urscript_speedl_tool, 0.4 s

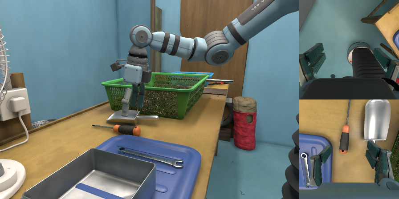R -62 177 599, -15 98 11, 30 -5 95, 89. L 63 69 -113, 0 100 0, -35 0 93, 120. Camera 269, 0 24 97, 100 1 0

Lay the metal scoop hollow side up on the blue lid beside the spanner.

speedl(in_tool([0.107, 0.163, 0.044, -0.12, 0.17, -0.12]), a=5) # right
rq_move(65) # right
speedl(in_tool([0.000, 0.000, 0.000, 0.00, 0.00, 0.00]), a=5) # left
rq_move(0) # left
